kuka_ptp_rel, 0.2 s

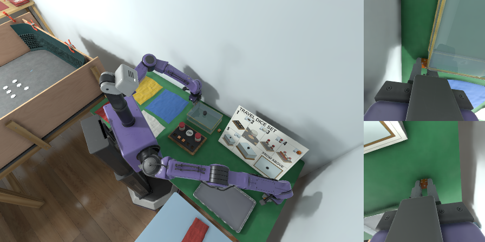R joints 108 40 -1 41 9 -75 -25, 545 -615 23, 0 -1 -100, 21 -98 1, 18. L joints 104 33 57 90 -60 -77 6, 550 171 22, 6 4 -100, -93 -36 -7, 18. Torso joints 680. Base. Camera 76 -567 1146, 23 49 -84, 87 -48 -4

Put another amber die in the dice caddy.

R: PTP_REL {A1 0.17, A2 0.06, A3 -0.10, A4 0.20, A5 -0.04, A6 0.11, A7 0.08}
R: GRIP(13.4)
L: PTP_REL {A1 0.06, A2 0.00, A3 -0.02, A4 0.05, A5 0.08, A6 -0.06, A7 0.02}
L: GRIP(12.1)
